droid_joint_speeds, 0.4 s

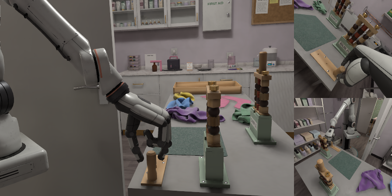R joints 61 5 129 46 22 -76, 368 -408 885, -1 0 -100, 81 -59 -1, 22, tips 21 36 177, 23 97 178, 8 62 105, -14 57 94, -30 55 85. Torso joints 465. Base. Camera -71 -904 1187, 65 74 -20, 74 -67 -5

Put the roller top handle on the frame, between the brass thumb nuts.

[0.00, 0.00, 0.00, 0.00, 0.00, 0.00, 0.90, 0.000, 0.019, -0.004, -0.001, -0.015, -0.001, -0.002, 0.000, -0.003, 0.000, 0.001, -0.005, 0.001, 0.000, -0.003, 0.000, 0.000, 0.000, 0.000]
